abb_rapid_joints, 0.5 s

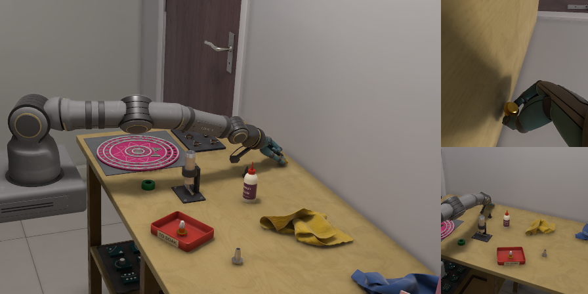R joints 20 82 45 38 -25 10 -85, 793 -30 818, 67 -40 -63, 55 84 5, 3, tips 13 28 105, 13 51 105, 5 37 56. Torso joints 487. Base. Camera -148 -1574 1618, 39 83 -39, 91 -40 7
MoveAbsJ [19.7,82.0,44.7,38.4,-25.3,9.7,-85.4], vmax, fine, tool0;
g_MoveTo 2.9;
Set_thumb [12.5,28.5,104.5];
Set_index [13.1,51.1,105.3];
Set_middle [5.4,36.9,56.3];
Set_torso [486.9];
Set_base [0.0,0.0,0.0];

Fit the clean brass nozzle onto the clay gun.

MoveAbsJ [12.0,57.3,16.6,75.0,-11.9,-10.6,-67.2], vmax, fine, tool0;
g_MoveTo 0.0;
Set_thumb [12.9,35.1,103.4];
Set_index [13.9,45.2,103.6];
Set_middle [5.4,36.8,56.1];
Set_base [0.1,0.0,0.0];
